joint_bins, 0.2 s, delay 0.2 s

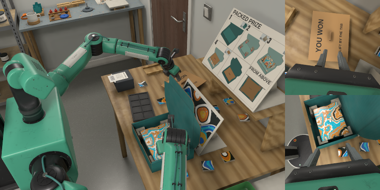R joints 94 57 -87 120 103 -64 -20, 515 -146 157, 11 51 -85, 99 -14 4, 80. L joints 105 43 -114 78 80 -63 57, 784 371 108, 43 15 -89, 31 -95 -1, 32. Torso joints 549. Base. Camera 231 -825 1020, 21 76 -62, 94 -33 -7

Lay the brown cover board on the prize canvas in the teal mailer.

128 128 128 128 128 128 128 186 125 126 129 122 129 130 125 75 128 128 128 128
